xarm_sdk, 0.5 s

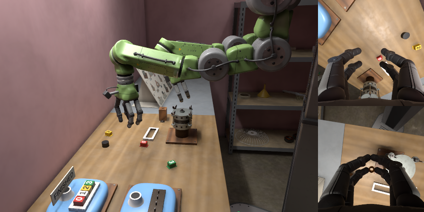R 432 10 167, -28 -20 -94, -54 84 -1, 0, tips 18 -7 146, 18 6 145, -18 15 146, -18 -13 146. L 504 356 175, 0 0 -100, 93 -37 0, 46, tips 19 31 147, 18 -31 147, -18 -31 147, -18 31 147. Base. Camera -29 1008 563, 48 -79 -37, -86 -51 -4
right.set_servo_cartesian([432.4, 10.5, 167.1, -179.2, -20.2, -147.5])
right.set_gripper_position(0)
right.move_thumb(18.4, -6.9, 145.5)
right.move_index(18.4, 6.4, 145.5)
right.move_middle(-18.4, 15.0, 146.2)
right.move_ring(-18.4, -12.6, 146.3)
left.set_servo_cartesian([504.2, 356.0, 175.1, -179.8, 0.0, 68.3])
left.set_gripper_position(307)
left.move_thumb(18.8, 30.7, 146.8)
left.move_index(18.4, -30.8, 146.9)
left.move_middle(-18.4, -30.6, 146.7)
left.move_ring(-18.4, 30.7, 146.7)
base.move(0.0, 0.0, 0.0)

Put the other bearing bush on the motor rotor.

right.set_servo_cartesian([389.7, 93.3, 181.0, -179.7, -19.9, -157.2])
right.move_thumb(18.4, -5.6, 144.7)
right.move_index(18.4, 3.9, 144.3)
right.move_middle(-18.4, 11.1, 144.8)
right.move_ring(-18.4, -8.0, 144.8)
left.set_servo_cartesian([504.0, 355.8, 175.4, -179.8, -0.1, 68.3])
left.move_thumb(18.7, 30.1, 147.0)
left.move_index(18.4, -30.4, 146.8)
left.move_middle(-18.4, -30.1, 147.1)
left.move_ring(-18.4, 30.7, 147.0)
base.move(0.1, -0.1, 0.0)
